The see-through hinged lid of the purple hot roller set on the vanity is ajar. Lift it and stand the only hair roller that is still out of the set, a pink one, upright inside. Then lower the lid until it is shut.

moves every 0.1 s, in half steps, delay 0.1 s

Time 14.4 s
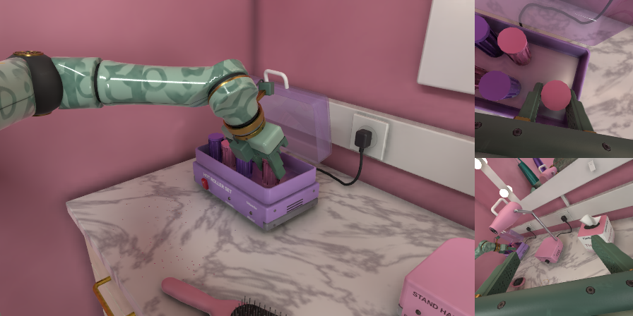C526 R603530234521521596588538472110e548574167 L518585410536587535570500428034e426532384

L498510498
L500510498
L500498500
hold
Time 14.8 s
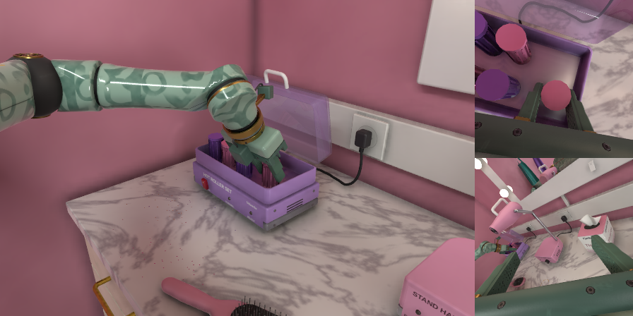C526 R603530234521521596588538472110e548574167 L518586410536586535570500428034e425533384

hold
hold
hold
hold
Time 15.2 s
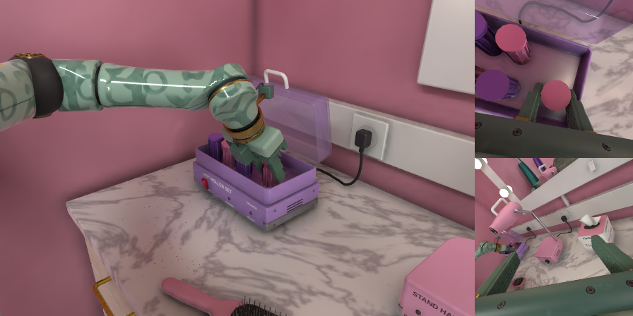C526 R603530234521521596588538472110e548574167 L518586410536587535570500428034e426533384

L500500498500500500515
hold
hold
hold
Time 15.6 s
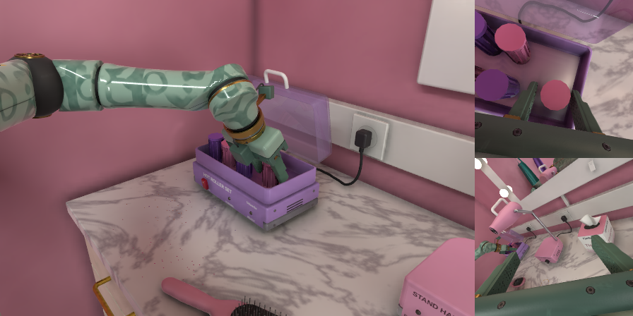C526 R603530234521521596588538472110e548574167 L518586410536587535570500428049e426533384

L498498500
L493484495
L486468488
L479450479
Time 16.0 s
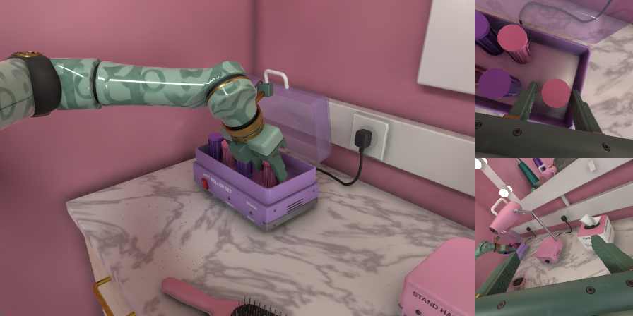C526 R603530234521521596588538472110e548574167 L517584409536586535570500428049e425533384

L476436475498498500497
L472420488488480490500
L471406508474458478500
L476400528465444469497
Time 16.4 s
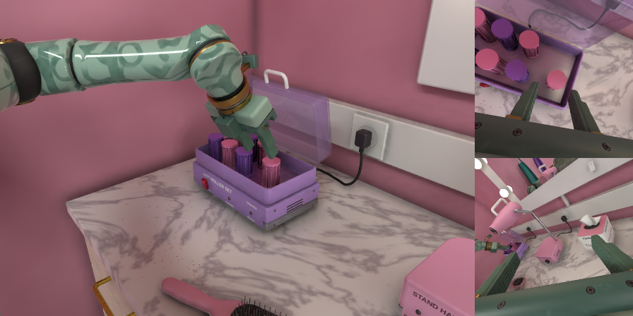C526 R603530234521521596588538472110e548574167 L511569406537586534577492436046e419528384

L484400541462436463494
L495410551460432461500
L507418560460432461497
L518432568460434463500
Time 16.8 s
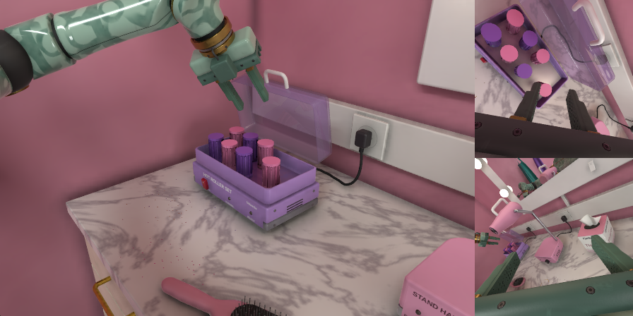C526 R603530234521521596588538472110e548574167 L509549416546584528589457486037e416524383

L527444571462434463500
L531458570467438467500
L530468564471446470500
L520482541483466480500
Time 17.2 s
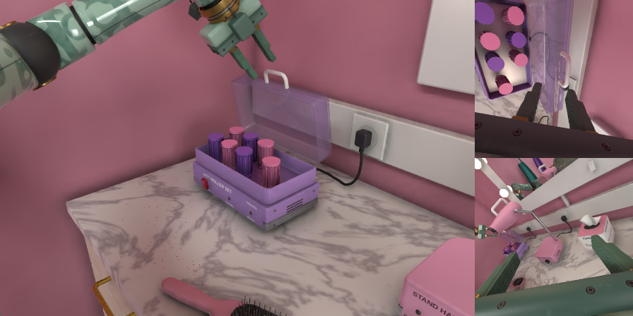C526 R603530234521521596588538472110e548574167 L515538431554580528569440541037e425523384

L508494515497488494497
L500498502502498500500
hold
L500500500
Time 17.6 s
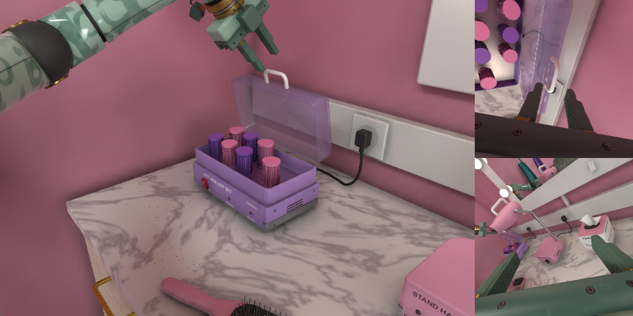C526 R603530234521521596588538472110e548574167 L517536434555578529561439551034e430522384

hold
hold
hold
L507510505500500500497
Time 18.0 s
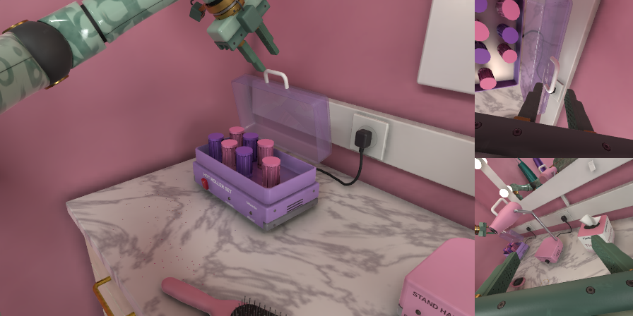C526 R603530234521521596588538472110e547574167 L517536434555578529561439550034e430522384

L516524510500500500492
L518530512e514506500
L518528512e514504500
L516524510
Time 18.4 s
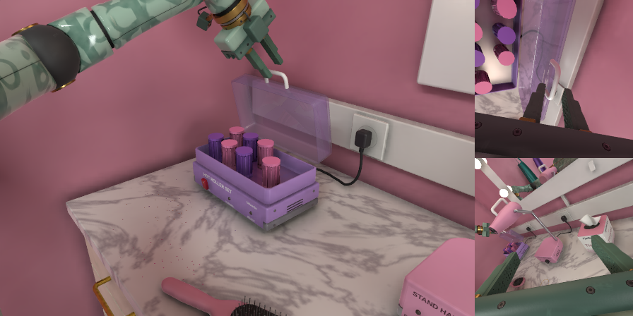C526 R603530234521521596588538472110e547574167 L520541437555578529561439550026e432523384

L513522508
L507512505
L502502502502502500497
hold
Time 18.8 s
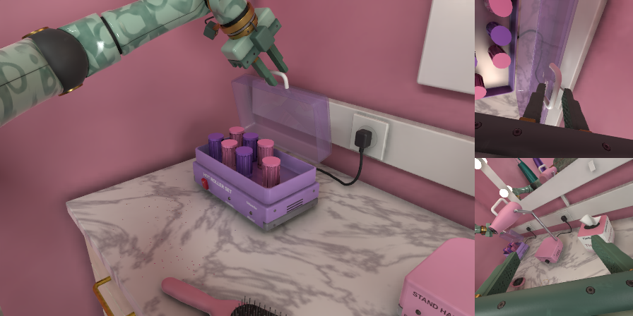C526 R603530234521521596588538472110e548574167 L523545438555578529561439550026e435525384

L498498498500500500483
hold
L495500497500500500497
L482502487502500498500
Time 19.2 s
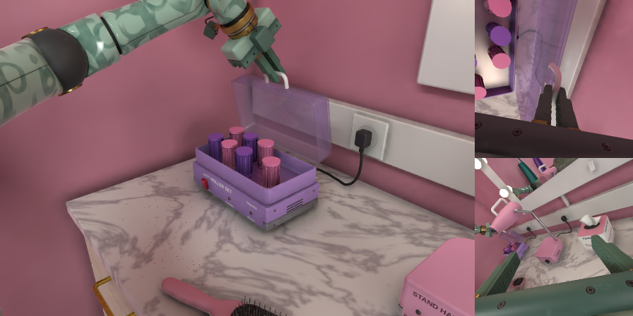C526 R603530234521521596588538472110e548574167 L523545438555578529561438550008e435525384

L463506471
L452512463502500498500
L449518459502500498500
L449524459502500498500
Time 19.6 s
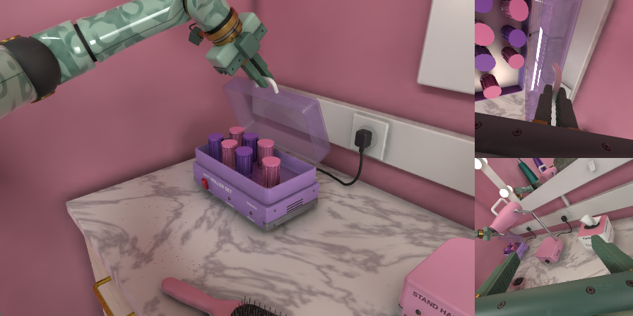C526 R603530234521521596588538472110e548574167 L515547432557576531560436548008e424527384

L449530459502500498500
L452536461502502498500
L454540464502502498500
L459544466502500498500
